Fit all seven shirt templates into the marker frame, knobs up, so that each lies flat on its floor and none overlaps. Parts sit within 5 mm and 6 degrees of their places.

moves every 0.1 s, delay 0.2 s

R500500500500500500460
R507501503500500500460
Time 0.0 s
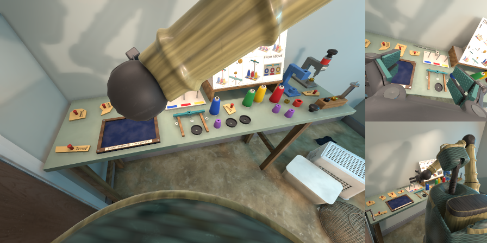C548 R481570342491555583599498512112e587472294

R519502508500501500460
R534504514500502500460
R545506520499503500460
R551508523499505500500
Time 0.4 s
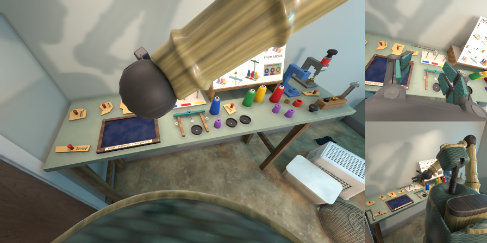C548 R487570345492555583599498511061e591473294

R554510525499507500500
R555512524499508500500
R555513524499509500500
R556513524499509500500
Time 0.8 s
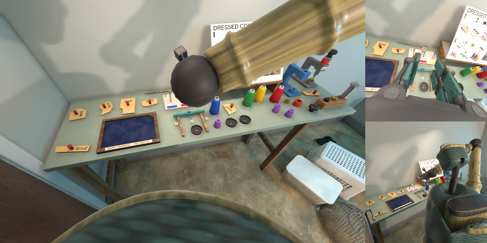C548 R509574355498556583600498503036e610480292

R556513523500509500500
R557513521500509500500
R556513520500508499500
R557513520500508499500
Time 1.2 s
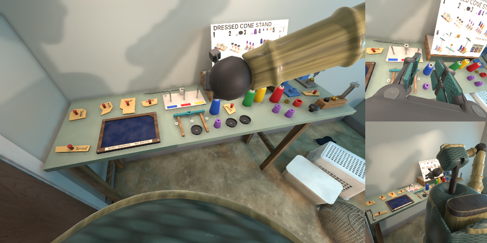C548 R533580365508557582600499491036e628490289

R557513519500508500500
R558513518500508500500
R558512519501508499500
R557512519501508499500
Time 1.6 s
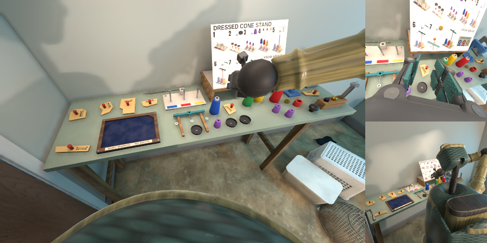C548 R558586373517558580598499480036e644500282

R556513519500508499500
R557513519500508500500
R557512519501508500500
R556513518501508499500
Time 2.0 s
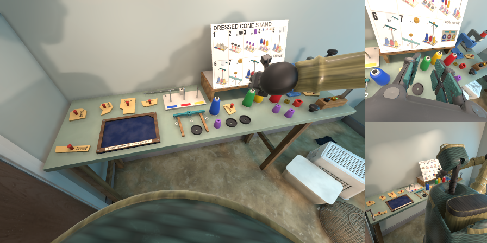C548 R582592382526557578595499469036e657511275

R557513518500508499500
R557513519500508500500
R557513518500508500500
R558513517500508499500
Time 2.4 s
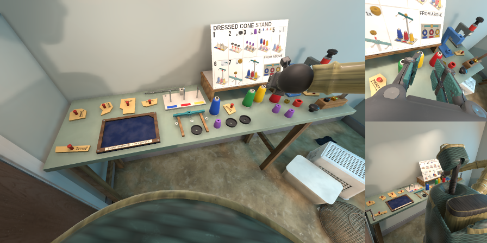C548 R607597390535557574591499458036e665520268

R557513516501508499500
R557513515501508500500
R557513514500508500500
R557512515500508500500
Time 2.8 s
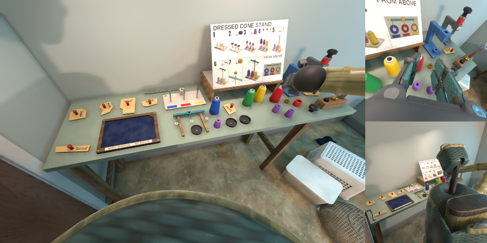C548 R632604397543557570585499448036e671528265

R557513515500508499500
R557512516501508499500
R556511518501508500500
R555511521500508500500
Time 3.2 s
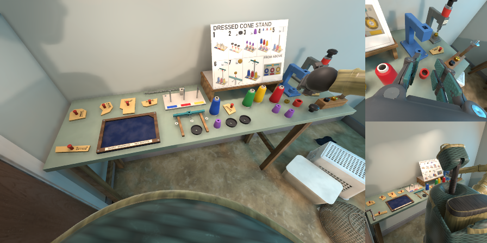C548 R657610403551557564579499438036e673534264

R553510524500508500500
R550509528500508500500
R545508530501508500500
R535508530501506499500
